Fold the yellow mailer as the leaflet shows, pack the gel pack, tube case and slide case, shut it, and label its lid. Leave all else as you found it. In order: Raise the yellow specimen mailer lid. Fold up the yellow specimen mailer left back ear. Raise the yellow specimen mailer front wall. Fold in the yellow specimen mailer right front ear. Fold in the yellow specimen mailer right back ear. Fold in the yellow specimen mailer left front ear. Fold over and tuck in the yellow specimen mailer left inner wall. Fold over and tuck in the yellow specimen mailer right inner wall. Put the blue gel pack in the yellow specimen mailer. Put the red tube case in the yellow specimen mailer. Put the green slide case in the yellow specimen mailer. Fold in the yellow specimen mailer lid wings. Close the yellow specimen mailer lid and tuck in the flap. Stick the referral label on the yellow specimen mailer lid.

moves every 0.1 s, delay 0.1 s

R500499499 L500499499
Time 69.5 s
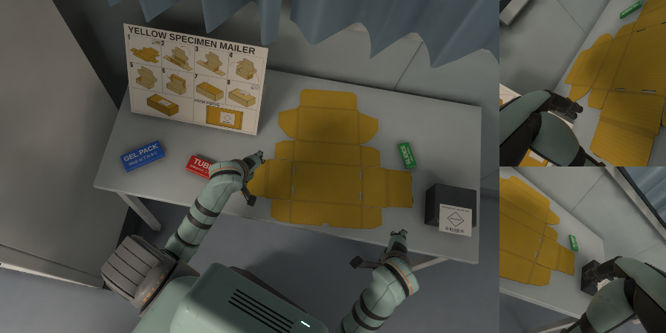C570 R584765291500600500557500582080t513490603i518589604m503590605e553777229 L502787350500600500443500417080t513510603i518411604m503410605e447780284

B501501506
B503502520
B506503537
B508505551
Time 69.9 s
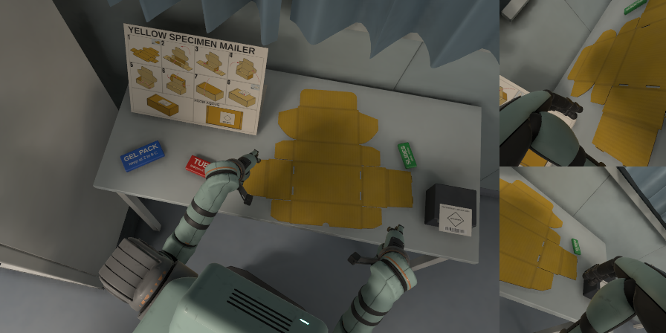C570 R582765295500600500553500585080t513490603i518589604m503590605e553777231 L497787350500600500447500415080t513510603i518411604m503410605e446780283

L499499501 B509506558
B509506557
B507505549
B505504536
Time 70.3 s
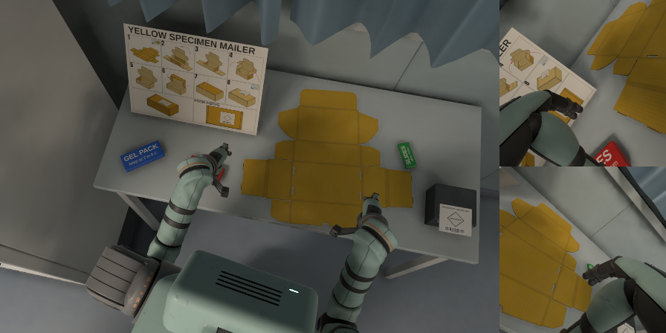C570 R570765315500600499538500592080t513490603i518589604m503590605e552777246 L477787355500600500462500408080t513510603i518411604m503410605e438780279

B502502518
hold
hold
hold
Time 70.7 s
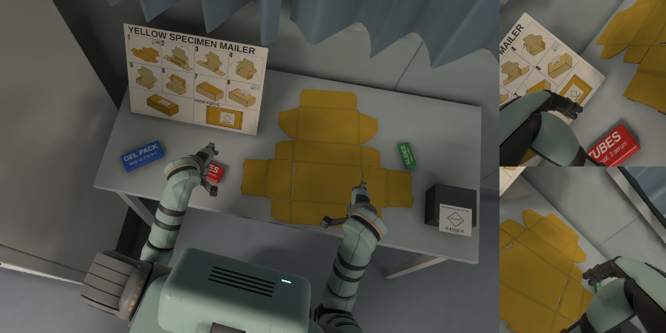C570 R566765319500600500534500594080t513490603i518589604m503590605e551777251 L471787354500600500467500406080t513510603i518411604m503410605e435780277

hold
hold
R499498499
hold
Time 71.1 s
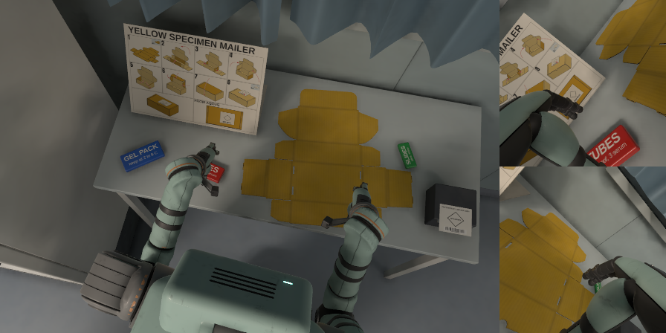C570 R566765319500600500534500594080t513490603i518589604m503590605e551777251 L471787355500600500466500406080t513510603i518411604m503410605e435780277

hold
hold
R516501513498497503500t500501501i500499501m500498500e526496510 L519491503496497498500e507497518
R532504528496494505500t500504501i500497501e555489517 L537484507493494496500e515494535
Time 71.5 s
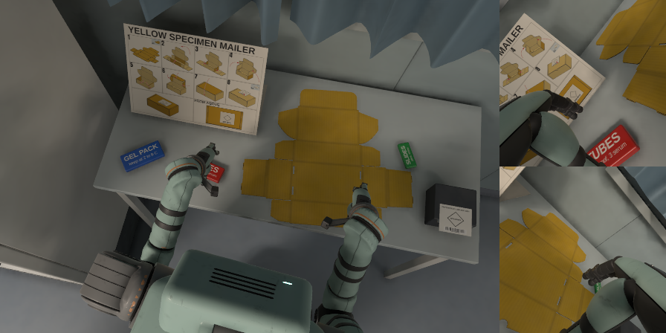C570 R568765321499600498532502595080t513490603i518589604m503589605e556776253 L474785355501600498468498405080t513510603i518411604m503410605e437780280

R540505534495493506500t500514503i500491502m500495500e567482515 L544482509491493495500e519490539
R541505533496493507500t500504501i500497500e565476512 L544482508491493495500e520488538
R540503531496493507500t500507501i500499500m500498500e549475514 L543481507492493495500e520485537
R539502530496493507500t500510501i500499500m500498500 L540481506492493495500e520483535
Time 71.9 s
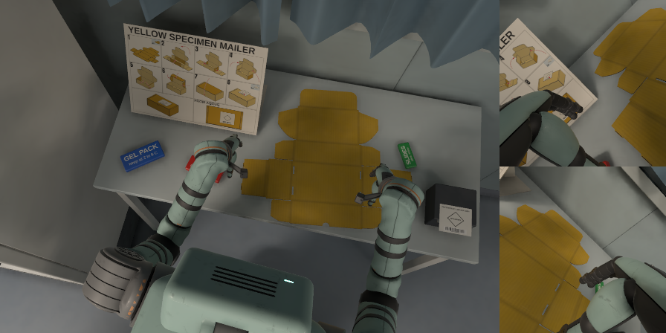C570 R583768334491599491522511597072t513498605i518580607m503585605e577770258 L492779358508599486477488403080t513510603i518411604m503410605e443776293

R537502531497494506500t500499499i500503498m500497500 L537484506492494495500e517482532
R537503532497494506500t500498499m500495500 L534489507493494495500e512483529
R536505532497493506500i500505498 L525499507495495496500e502487523
R534507530497494505500t500501499i500501498m500495500 L516508506497497497500e493491517
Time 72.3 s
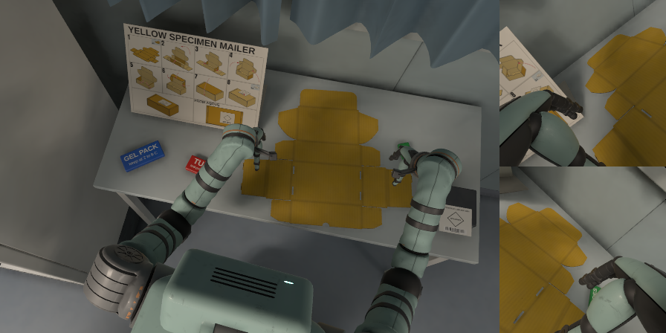C570 R600770348482597482511520597068t513500605i517579607m503581605e588758269 L508774361516596476485479403080t513510603i518411604m503410605e451769307

R525511523498496503500t500503500i500503499m500499500 L508517505498499498500e484494513
R516516516499497502500t500511501i500499500m500497500 L501522504e481495510
R508521511t500502500i500503499m500497500 L498514502e487497505
R502523507i500499499 Le495499502
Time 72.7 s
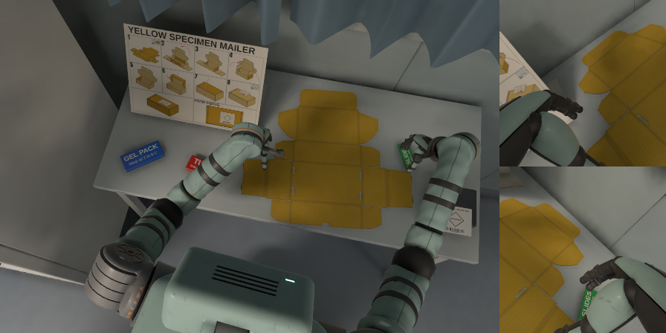C570 R610777357477595477503524597062t513505605i517580607m504578605e592746279 L512782364517595474486476404080t513510603i518411604m503410605e446766313

R500516503
Ri500498499
Ri500496500
Rt500507500m500497500
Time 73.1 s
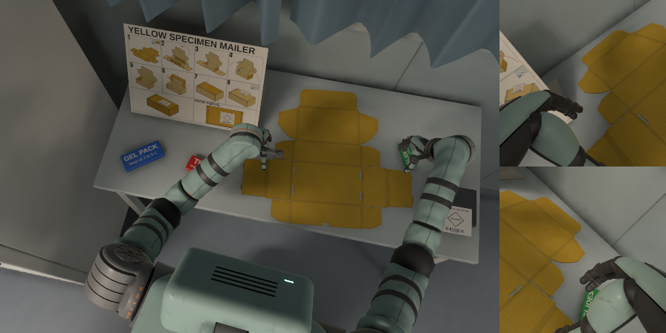C570 R611783359478595478504523597061t513503605i517578605m504576605e591745280 L512782364518595474486476404080t513510603i518411604m503410605e445766313

Rt501500500m500499500
Rt500499500
R498497498m500501500 L499498499
R498496498 L498497499
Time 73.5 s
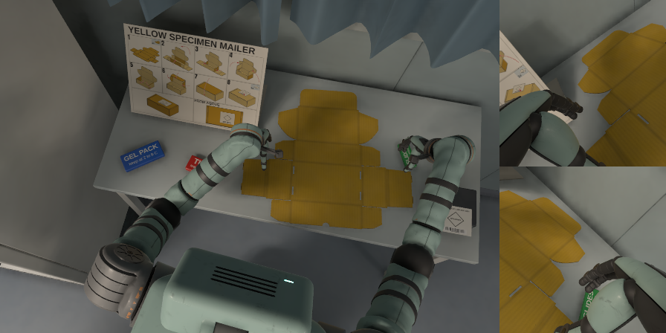C570 R610783359478595478504523597059t513504605i517576606m504575605e591745280 L512782364518595474486476404080t513510603i518411604m503410605e445766313

hold
L499498499
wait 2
R498499499 L499500499
R498504499e501504501 L499505499e505508497
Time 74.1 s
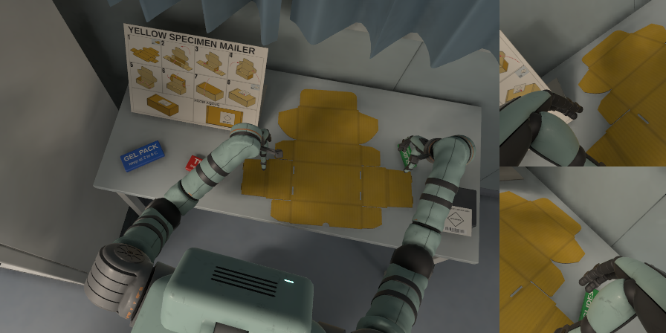C570 R610782359478595478504523597060t513503605i517576606m504575605e591745280 L512782364518595474486476404080t513510603i518411604m503410605e445766313

R499513499e503514501 L499512499e510519494
R500521499499500500500e504522501 L499520499e512527493
R500525499e504525501 L500525500e512530492
R500524499e504526500 L500525500500500500500e512528492
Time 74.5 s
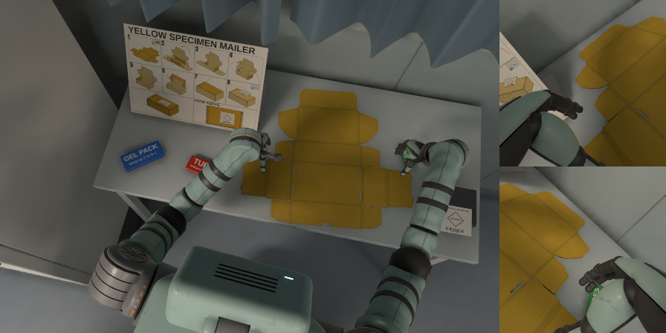C570 R610792358478595477504524597060t513503605i517576606m504575605e592754279 L512791364518595474486476404080t513510603i518411604m503410605e449777309

R499519499e505525500 L499519499e512526494
R499517498e505524500 L499517498e513526493
R499516498e506523500 L499517498e516525492
R499515499e507522500 L499516499e520525490
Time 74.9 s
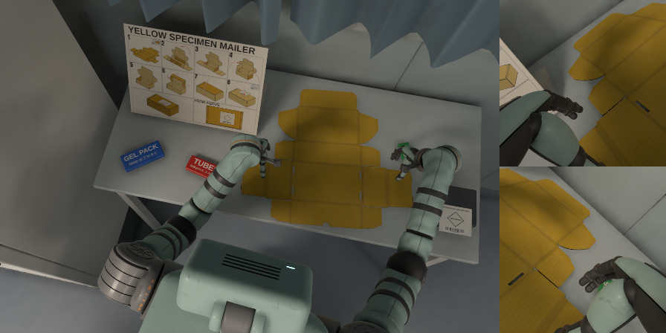C570 R610800358478595477504524597060t513503605i517576606m504575605e594763279 L512800363518595473486476404080t513510603i518411604m503410605e453786307

R499511500e509521500 L500511500e526523489
R499503500501500500500e510514499 Le529516488
R499497499e506503499
Re501497501 L499497498e506499496
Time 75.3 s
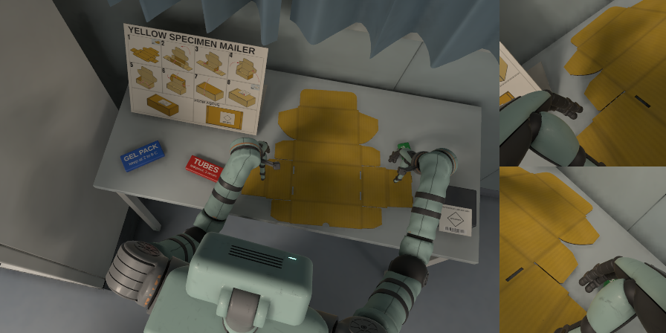C570 R610804359478595478504524597060t513503605i517576606m504575605e599772277 L512804364518595473486476404080t513510603i518411604m503410605e464795301

R498497498
hold
hold
R500503500 L499503500
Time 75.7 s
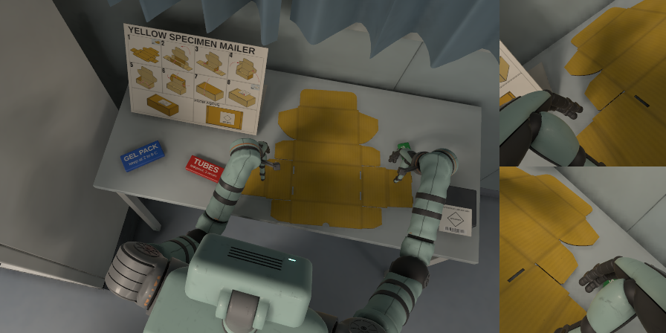C570 R610804358478595478504523597060t513503605i517576606m504575605e598772277 L512804363518595474486476404080t513510603i518411604m503410605e465795300

R500507499 L499507500e489503504
R499508498 L499509499501499500500e485503505
R498508498 L499509499e485502505
R498508499 L499509499e486501505
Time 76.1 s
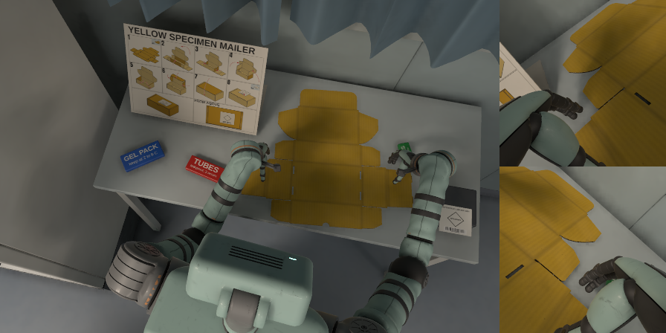C570 R610808358478595478504523597060t513503605i517576606m504575605e598773277 L512808363518595475487477404080t513510603i518411604m503410605e460796301

R499509499 L498509499e487502505
R499509499 L499509499e487501505
R499509499 L500509499e488501505
R499506499 L499507499e491500504
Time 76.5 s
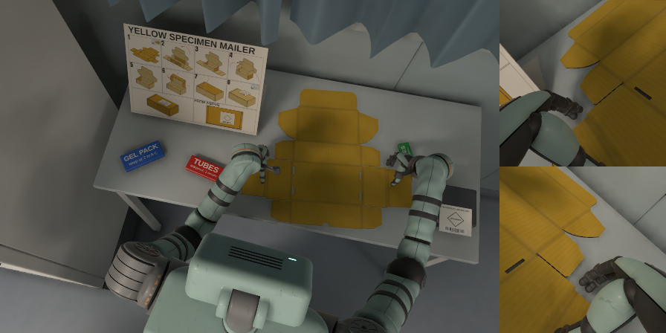C570 R610812358478595478504523597059t513503605i517576606m504575605e597773277 L512811363518595476487478403080t513510603i518411604m503411605e455797303

hold
Rm500501501
hold
Lm498499502
R499503495m499502502 L500504496
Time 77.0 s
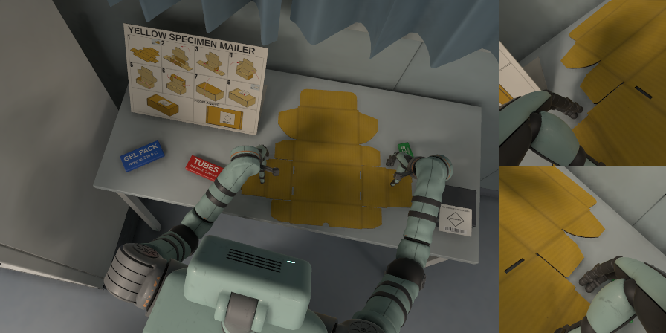C570 R610812358478595479504522597059t513503605i517576606m504574604e597774277 L511811364518596477487479403080t513510603i518411604m504411604e453797304

R499501490m499503502 L499502492m498498502e497502498
R498501483 L499502487497501500500e492502499
R496502476498502501500 L498502483497502500500e488502499
R496502471498503501500 L497502480497503500500m498507502e485502499
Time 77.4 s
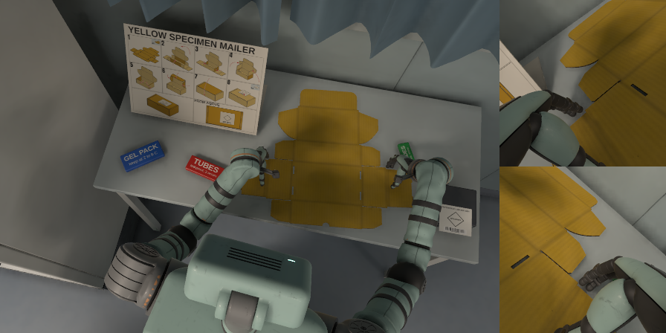C570 R610811354478595480504522598061t513503605i517576606m504578605e598778270 L511811360518596477486479403080t513510603i518411604m504403604e450798303

R496502469m499498502 L497502480497503500500m498510503e484502500
R496502470497502501500 L497502480497503500500m498512503e485501501
R496503471497503501500m499496501 L497503481497503500500m499512503e484500502
R496503471498503500500 L497503481497503500500m499513502e484499503
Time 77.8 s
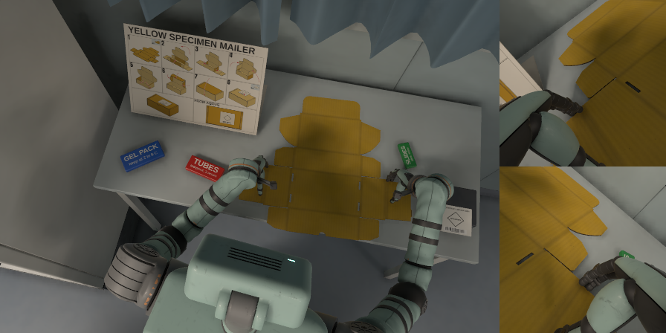C570 R608811342477595480508522597062t513503605i517576606m503579606e599783258 L510811352517596476482479404080t513510603i518411604m503405605e442798303

R496503470498503500500m500495500 L497503481497503500500m499513502e488500499
R496503470498503501500 L497503481497503500500m499513502e493503493
R496502471498503501500 L497503480497503500500e496504490
R496502471498503501500m499497501 L498503480497503501500
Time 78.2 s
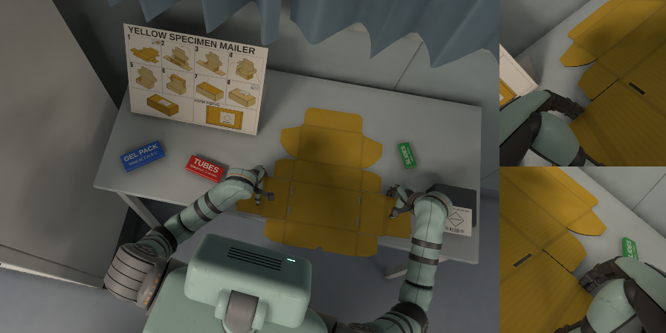C570 R607811331477595481512522597060t513503605i517576606m504576605e599786249 L509811346516596475479479405080t513510603i518411604m503411605e438799302

R496502471498503501500 L498503481497503500500
R496502476 L498503484498502500500m499505502
R497502482498502501500m499499501 L498503488498502500500
R498502486 L499502490m500503502
